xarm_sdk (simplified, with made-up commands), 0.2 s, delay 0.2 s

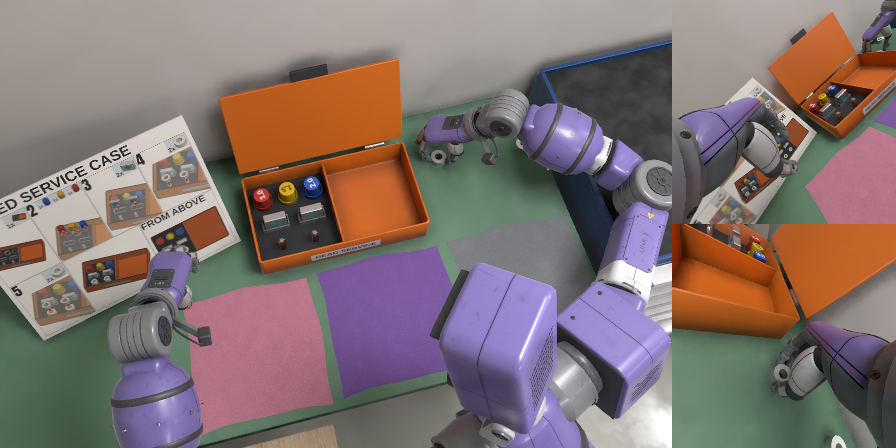R 565 -312 17, 0 0 -100, 87 49 0, 24, tips 15 25 124, 24 63 126, 6 65 125, -10 40 61. L 590 258 203, 13 -11 -98, -75 64 -17, 37, tips 15 -20 124, 21 -73 126, 4 -73 125, -12 -73 121. Base. Camera 114 297 1300, 33 -25 -91, -64 -77 -3
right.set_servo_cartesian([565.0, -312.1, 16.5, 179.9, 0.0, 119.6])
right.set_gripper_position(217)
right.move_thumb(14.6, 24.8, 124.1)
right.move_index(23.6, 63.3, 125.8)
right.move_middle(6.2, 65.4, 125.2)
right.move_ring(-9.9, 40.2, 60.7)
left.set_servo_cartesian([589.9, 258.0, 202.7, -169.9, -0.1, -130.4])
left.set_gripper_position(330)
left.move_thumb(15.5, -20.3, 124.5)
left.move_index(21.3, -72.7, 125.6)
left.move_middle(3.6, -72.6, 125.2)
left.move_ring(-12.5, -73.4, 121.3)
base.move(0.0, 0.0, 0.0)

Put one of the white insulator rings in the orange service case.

right.set_servo_cartesian([564.9, -312.2, 26.1, 179.9, 0.0, 119.5])
right.set_gripper_position(87)
right.move_thumb(16.6, 39.7, 121.1)
right.move_index(22.6, 55.3, 123.6)
right.move_middle(6.2, 59.5, 123.0)
right.move_ring(-9.9, 41.4, 57.2)
left.set_gripper_position(329)
left.move_thumb(15.2, -20.0, 124.4)
base.move(-0.1, -0.1, 0.0)
